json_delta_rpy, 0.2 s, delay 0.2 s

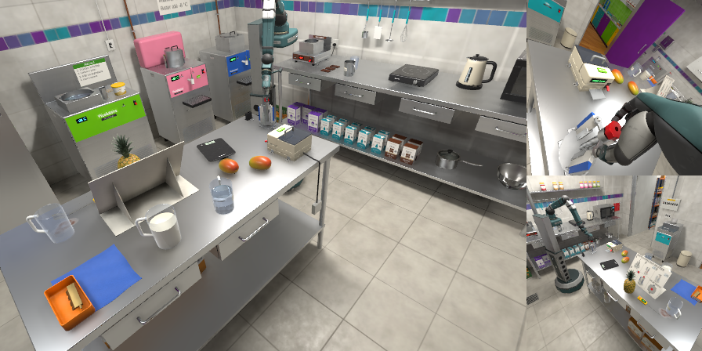R 213 -559 1089, 0 -1 -100, 23 -97 1, 29, tips 15 17 124, 17 80 125, 7 43 74. Base. Camera 1021 -2219 1823, -38 72 -59, 90 43 -5

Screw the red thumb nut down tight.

{"arm": {"position": {"x": -6.3, "y": 4.1, "z": 0.1}, "rotation": {"roll": -0.1, "pitch": -0.1, "yaw": -0.5}, "grip": 0.28, "index": {"index_x": -0.6, "index_y": -2.9, "index_z": 0.6}}, "base": {"forward": -0.1, "left": 0.0, "turn_left": -0.1}}
